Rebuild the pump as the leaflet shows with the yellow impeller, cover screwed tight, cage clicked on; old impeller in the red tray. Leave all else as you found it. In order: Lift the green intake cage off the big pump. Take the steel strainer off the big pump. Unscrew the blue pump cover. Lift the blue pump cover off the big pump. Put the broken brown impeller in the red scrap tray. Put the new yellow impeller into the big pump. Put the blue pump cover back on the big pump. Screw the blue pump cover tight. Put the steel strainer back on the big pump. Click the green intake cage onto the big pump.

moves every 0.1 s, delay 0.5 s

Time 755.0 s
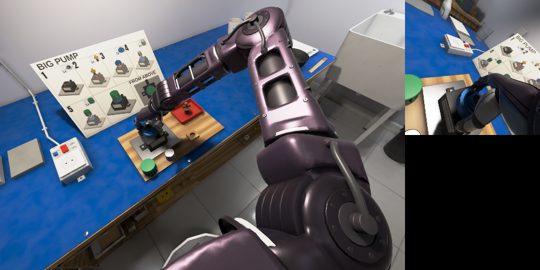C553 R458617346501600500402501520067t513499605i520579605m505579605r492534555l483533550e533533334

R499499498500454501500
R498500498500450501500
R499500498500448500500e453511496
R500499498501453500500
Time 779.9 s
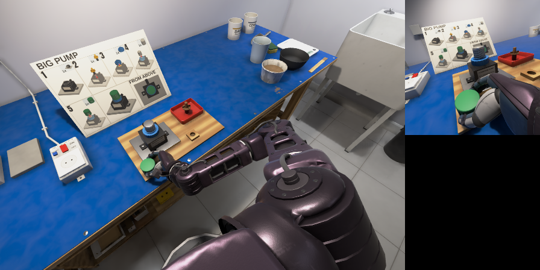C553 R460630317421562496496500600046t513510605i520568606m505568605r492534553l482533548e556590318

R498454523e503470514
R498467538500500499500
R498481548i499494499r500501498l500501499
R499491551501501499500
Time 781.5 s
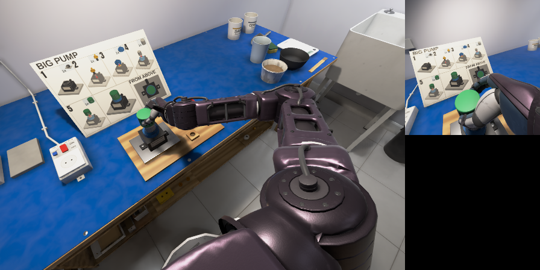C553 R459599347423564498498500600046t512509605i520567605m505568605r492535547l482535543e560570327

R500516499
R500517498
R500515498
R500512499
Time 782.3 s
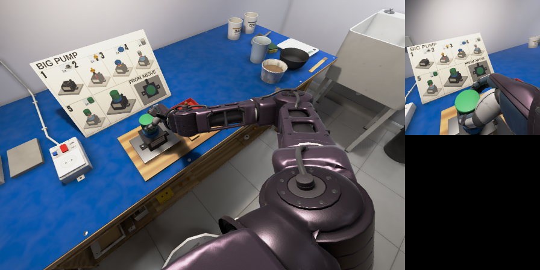C553 R459607346422563498498500600046t512509605i520567605m505568605r492535547l482535543e560573326

R500505498t501517497i499491499m499491498
R500509499t502532492i499484498m499484496r500500501l500500501
R500512499t504545482i498476494m499477491
R499514499t502545482i497475494m499476491r500501500
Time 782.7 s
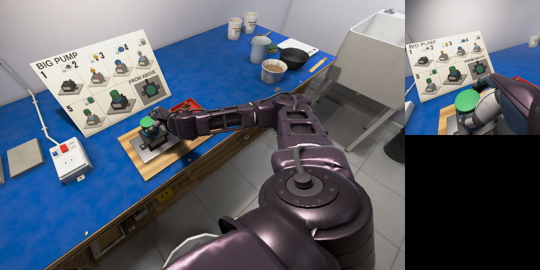C553 R459609347422563499498500600046t513509605i520568605m505568605r492535547l482535543e560574326

R499513499t501545481i497473493m499475491l500500499
Rt500544482i496474494m499477493
Rt500540485i496477495m499479494
Rt498534489i496480496m499482495
Rt497527494i497484498m500485497r499500499
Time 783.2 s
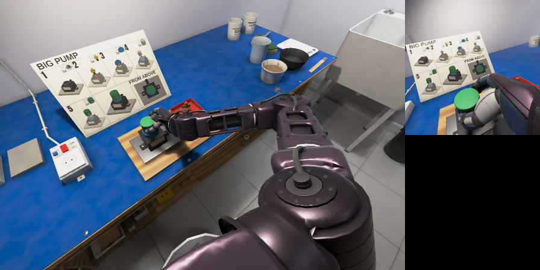C553 R459611347422562499498499600044t517512604i521568605m505567605r492535548l482535544e560575326

R498506499t496519497i498488499m500489499
R498498499t496517498i498489499m499491499
R498495499t496515498i498490499m499491499
R498496498t498519497i498489499m499490498
Rt501529493i498485497m500486496
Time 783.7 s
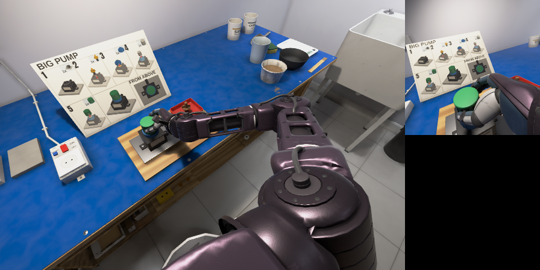C553 R459611347422562499498498600044t518511604i522568605m506567604r492536547l481535543e560576326

Rt503540486i497479495m500479493
Rt504544483i497476494m500477492
Rt503535490i498482497m500483495
Rt501512498i500494499m500494499
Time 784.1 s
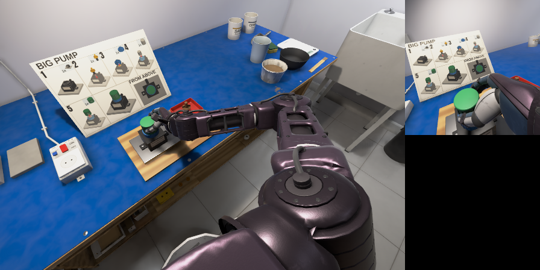C553 R459610347423563499498500600045t515510605i521568605m505567605r491536547l481535543e560575325

Rt500498500i501501500m500501500
Rt500496500i500503500m500503500
Rt500495500i500505500m500505500
Rt500488500i500512500m501512500r500499504l501499503
Rt499491500i500511500m501513500r500499503
R500500500i500506500m501507500r500498506l501499505
R501499500t499499500r500500503l500499503
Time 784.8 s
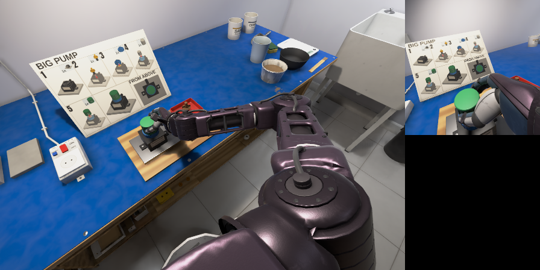C553 R459610346423563499498500600048t514509605i521570605m504569605r491536547l481535543e560575325

R507492500m500498500r500501503
R514484499r500500502l500500501e515484500
R522476499r500500502l501500501
R529470499l501500501
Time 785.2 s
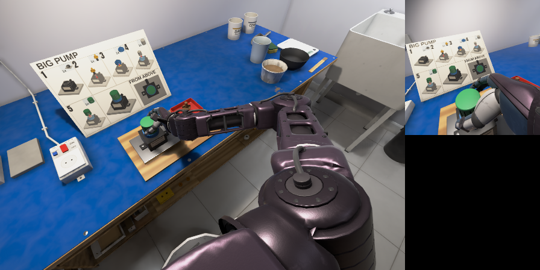C553 R459609346422563498498500600069t514499605i521581605m505581605r491535550l482534545e560575326

R531467499r500500501l500500501
R530467499r500499501l500500502
R525473499
R520478500
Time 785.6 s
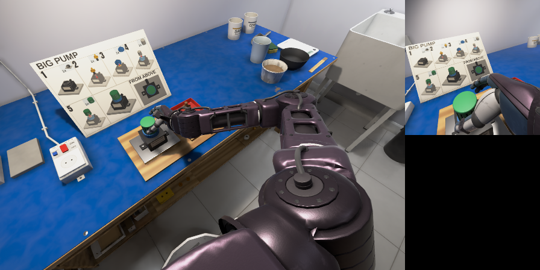C553 R463605347422563499498500600069t513499605i520580605m505580605r491535553l482533548e566569325

R513486500
R508491500
R503495500
hold
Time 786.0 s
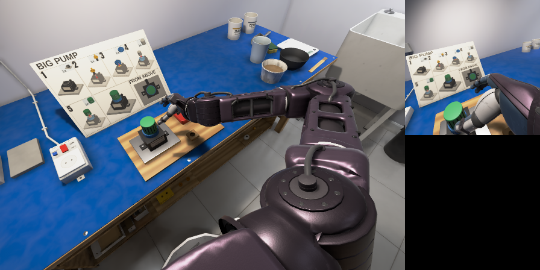C553 R476592347422563499498500600069t513499605i520580605m505580605r491534555l482533550e578558321

R499500499
hold
hold
hold
